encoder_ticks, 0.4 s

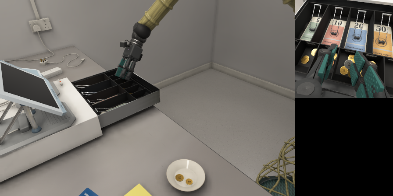R joints 133 7 -1 88 57 -40 89, 919 -172 110, 35 57 -75, 69 -69 -20, 40. Torso joints 528. Camera 598 673 527, 21 -82 -53, -98 -19 -8
3556,2130,2036,3045,2700,1588,3059,40,528

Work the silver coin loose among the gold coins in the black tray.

3556,2066,1996,3035,2656,1551,3130,40,528
